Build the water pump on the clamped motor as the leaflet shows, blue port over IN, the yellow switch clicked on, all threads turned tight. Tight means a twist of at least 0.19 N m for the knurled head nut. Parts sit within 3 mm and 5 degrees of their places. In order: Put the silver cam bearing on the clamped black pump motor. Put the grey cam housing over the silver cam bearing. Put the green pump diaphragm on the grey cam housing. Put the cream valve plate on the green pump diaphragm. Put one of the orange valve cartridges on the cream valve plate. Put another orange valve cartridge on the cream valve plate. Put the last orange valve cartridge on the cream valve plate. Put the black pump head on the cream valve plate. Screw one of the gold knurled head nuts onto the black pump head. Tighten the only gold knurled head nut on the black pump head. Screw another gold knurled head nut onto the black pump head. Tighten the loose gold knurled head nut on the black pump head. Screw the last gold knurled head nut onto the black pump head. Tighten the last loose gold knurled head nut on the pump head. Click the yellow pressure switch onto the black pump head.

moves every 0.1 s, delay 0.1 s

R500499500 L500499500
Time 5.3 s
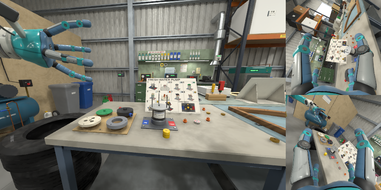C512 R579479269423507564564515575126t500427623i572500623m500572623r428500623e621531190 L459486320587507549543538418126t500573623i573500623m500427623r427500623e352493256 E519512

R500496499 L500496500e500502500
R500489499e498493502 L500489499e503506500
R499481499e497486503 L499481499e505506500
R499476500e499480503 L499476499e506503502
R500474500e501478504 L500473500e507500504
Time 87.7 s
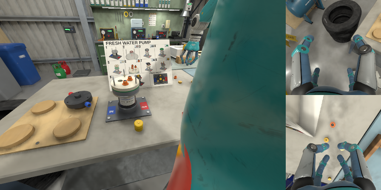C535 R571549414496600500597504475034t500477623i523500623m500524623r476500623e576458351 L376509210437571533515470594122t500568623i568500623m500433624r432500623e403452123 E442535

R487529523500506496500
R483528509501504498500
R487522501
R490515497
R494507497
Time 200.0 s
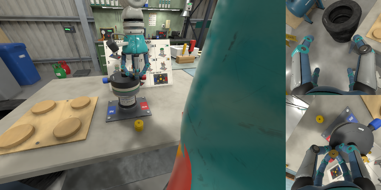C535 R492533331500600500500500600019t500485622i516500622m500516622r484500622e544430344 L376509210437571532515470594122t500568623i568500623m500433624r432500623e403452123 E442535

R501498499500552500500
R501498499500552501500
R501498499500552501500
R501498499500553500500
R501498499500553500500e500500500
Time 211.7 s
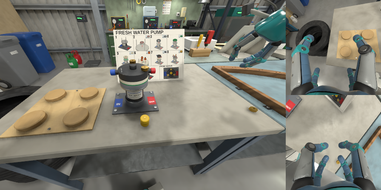C539 R584527330489594533599507513039t500474623i527500623m500526623r474500623e620421276 L389507284468571563567470568122t500568623i568500623m500433624r432500623e361450198 E477539

R527518491496471488500e500504505
R526518492495471489500e503507505
R526518492495471490500
R526519492495470491500
R526520492494470491500
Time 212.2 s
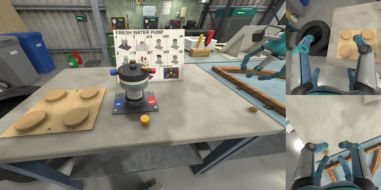C539 R597537326493597522581493558039t500474623i527500623m500526623r474500623e621425278 L389507284468571563567470568122t500568623i568500623m500433624r432500623e361450198 E477539

R525520492494470492500
R524520492494470493500
R524520493494470494500
R524521493493470495500
R523522493493471496500
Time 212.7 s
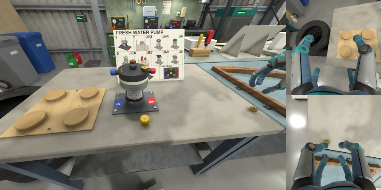C539 R610549322497600508536494593039t500474623i527500623m500526623r474500623e630437277 L389507284468571563567470568122t500568623i568500623m500433624r432500623e361450198 E477539

R519525494495476497500
R513526495497483498500
R507522497498492499500
R502515500499498499500
R500507500
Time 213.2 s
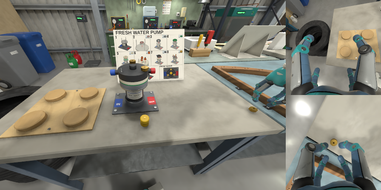C539 R618563319500600500504500600039t500474623i527500623m500526623r474500623e639456273 L389507284468571563567470568122t500568623i568500623m500433624r432500623e360450198 E477539

hold
hold
hold
hold
R499504499
R499510499
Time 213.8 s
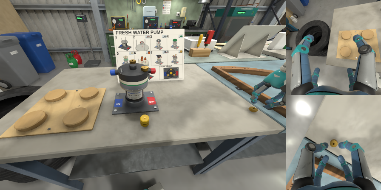C539 R618565319500600500504500600039t500474623i527500623m500526623r474500623e640460273 L389507284468571563567470568122t500568623i568500623m500433624r432500623e361450198 E477539

R498516499
R499519499
R500516499
R500512499
R500506499
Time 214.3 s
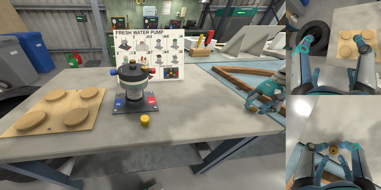C539 R617573319500600500504500600039t500474623i527500623m500526623r474500623e641469272 L389507284468571563567470568122t500568623i568500623m500433624r432500623e360450198 E477539

hold
hold
Rt500503500i496500500m500497500r503500500
Rt500511500i488500500m500489500r511500500
Rr511500500
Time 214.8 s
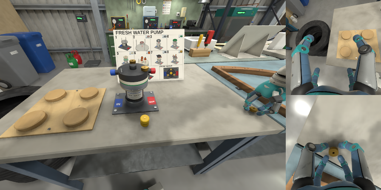C539 R617574319500600500504500600032t500478623i523500623m500523623r476500623e641471271 L389507284468571563567470568122t500568623i568500623m500433624r432500623e361450198 E477539

Rt500502499i495500498m500496499r504500499
Rt500507497i488500494m500489495r511500495
Rt500511495i483500491m500483492r516500492
Rt500512495i482500491m500483491r517500491
Rt500508496i486500494m500487494r513500494
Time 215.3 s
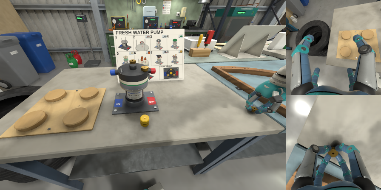C539 R617574319500600500504500600019t500484622i516500622m500516622r484500622e641471271 L389507284468571563567470568122t500568623i568500623m500433624r432500623e361450198 E477539

Ri487500494
hold
hold
R500493500
R500485500
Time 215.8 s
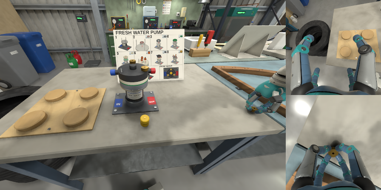C539 R617573319500600500504500600019t500484622i516500622m500516622r484500622e641470272 L389507284468571563567470568122t500568623i568500623m500433624r432500623e360450198 E477539

R497472500500499500500
R492464500500497500500
R478463501500493500500
R464468501500489500500
R458471502500487500500
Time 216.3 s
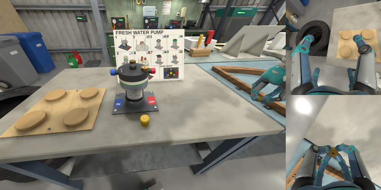C539 R608557319500600500494500600019t500484622i516500622m500516622r484500622e638454274 L389507284468571563567470568122t500568623i568500623m500433624r432500623e361450198 E477539

R457472502500487500500
R456472502500487501500
R455473502500487501500
R455475502499487500500
R455476502499487500500
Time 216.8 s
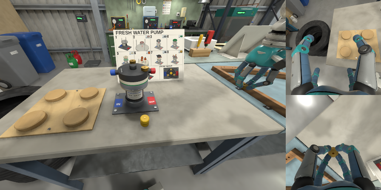C539 R583542320500600500469500595019t500484622i516500622m500516622r484500622e637464279 L389507284468571563567470568122t500568623i568500623m500433624r432500623e361450198 E477539

R454477502500487500500
R453478502500487500500
R453479502500488500500
R452480502500488500500
R452481502500487501500
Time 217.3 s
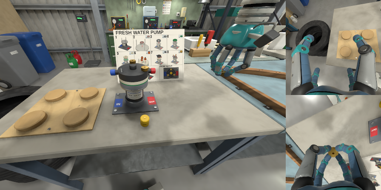C539 R560531322500600500449500586019t500484622i516500622m500516622r484500622e629479292 L389507284468571563567470568122t500568623i568500623m500433624r432500623e361450198 E477539

R451482502500487501500e461511535
R451483502500487500500e457495536
R451484502500487500500e456488533
R451486502500487501500e457487528
R450487502500487501500e454490525
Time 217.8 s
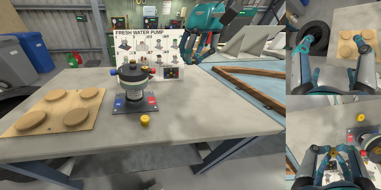C539 R530522323500600500427500568019t500484622i516500622m500516622r484500622e601480314 L389507284468571563567470568122t500568623i568500623m500433624r432500623e361450198 E477539

R450489502500487501500e451486522
R450490502500487500500e452490517
R449491502500487500500e449495513
R449493501500487501500e450493509
R450495502500487501500e452487506
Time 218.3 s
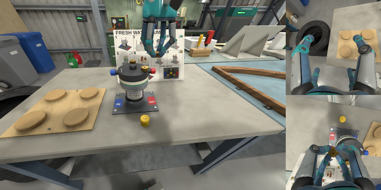C539 R502518324500600499412501548019t500484622i516500622m500516622r484500622e574475323 L389507284468571563567470568122t500568623i568500623m500433624r432500623e361450198 E477539

R450496502501487501500t500510495i484500491m500486493r514500493
R456499501500488500500t500511494i482500490m500484491r516500492
R464500501500490500500t500513493i480500488m500482490r518500490
R478505500501494501500t500510495i483500491m500485492r515500493
R491508500t500508496i487500493m500488494r512500494
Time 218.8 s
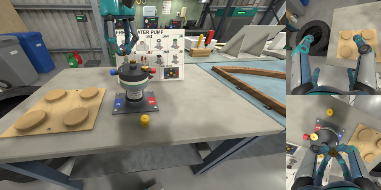C539 R481518326501600500405501531018t500484622i515500622m500516622r484500622e555472323 L389507284468571563567470568122t500568623i568500623m500433624r432500623e361450198 E477539

R498505499
R500501499
hold
R501498499500500500500
hold
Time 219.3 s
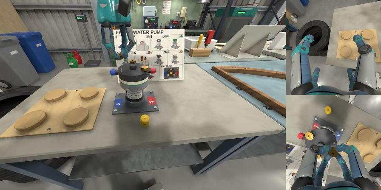C539 R480520325500600500405500530019t500484622i516500622m500516622r484500622e552473323 L389507284468571563567470568122t500568623i568500623m500433624r432500623e361450198 E477539

hold
hold
R500499499500497500500
R500500499500493500500
R499500498500489500500
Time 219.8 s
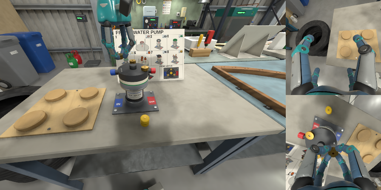C539 R480520325500600500404500527019t500484622i516500622m500516622r484500622e552473323 L389507284468571563567470568122t500568623i568500623m500433624r432500623e361450198 E477539

R499502498500486500500
R499508498500490500500
R500515499500495500500
R501515499
R501511499
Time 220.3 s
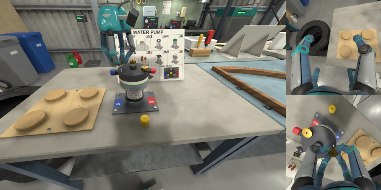C539 R479526325500600500401500510019t500484622i516500622m500516622r484500622e552476322 L389507284468571563567470568122t500568623i568500623m500433624r432500623e361450198 E477539

R500508499
R500507499
R501506499
R501504499
R501502499
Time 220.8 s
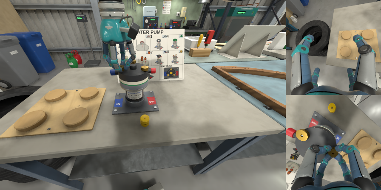C539 R479530325500600500401500510019t500484622i516500622m500516622r484500622e552478322 L389507284468571563567470568122t500568623i568500623m500433624r432500623e361450198 E477539

Rt500509496i485501493m500486494r513501494
Rt500510495i483501491m500484492r515501493
Rt500512494i482501490m500482491r517501491
R501500499500504500500i481501489m500481490r518501491
R501500499500523500500i481501489r518501491
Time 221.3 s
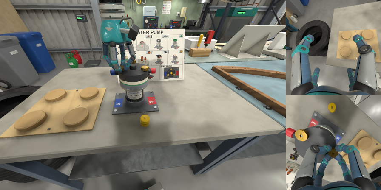C539 R479531325500600500401500511018t500484622i515500622m500516622r484500622e552478322 L389507284468571563567470568122t500568623i568500623m500433624r432500623e361450198 E477539

R501500499500544500500i481501489r518501491
R501500499500553500500
R501500499500555500500
R501500499500556500500e499510498
R501500499500556500500
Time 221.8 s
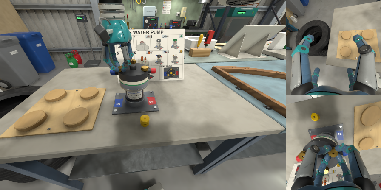C539 R479531325500600500451500587018t500484622i515500622m500516622r484500622e552481322 L389507284468571563567470568122t500568623i568500623m500433624r432500623e361450198 E477539

R501500499500556500500
R501500499500556500500
R501500499500556500500
R502500498500556500500
R502500498500556500500i481501489r518501491e500511497
